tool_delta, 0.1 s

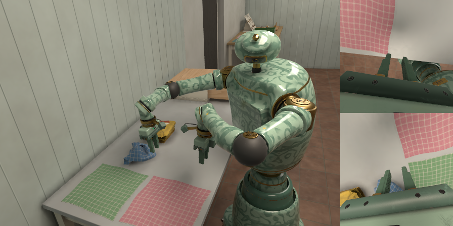R -132 641 980, 7 100 -4, -48 0 -88, 28. L 80 640 868, -8 100 5, 51 0 86, 28. Base. Camera 1558, -4 43 90, 100 9 0

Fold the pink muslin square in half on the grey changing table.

R499499500500500500500 L501501500500500500500 B505510518
